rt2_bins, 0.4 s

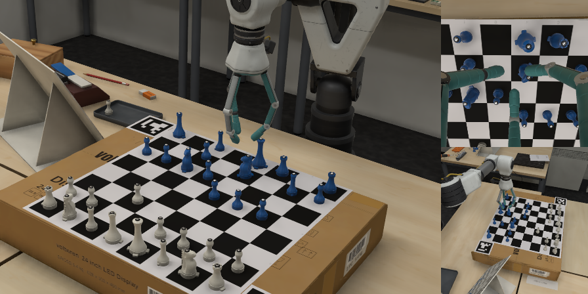R 577 -53 189, 0 0 -100, 66 75 0, 33, tips 0 -23 199, 20 12 200, -19 11 199. Base. Camera 1760 398 815, -82 -35 -46, -41 91 4

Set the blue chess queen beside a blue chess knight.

0 108 143 132 128 128 128 207 128 128 128 128 128 128 128 128 128 128 128 128
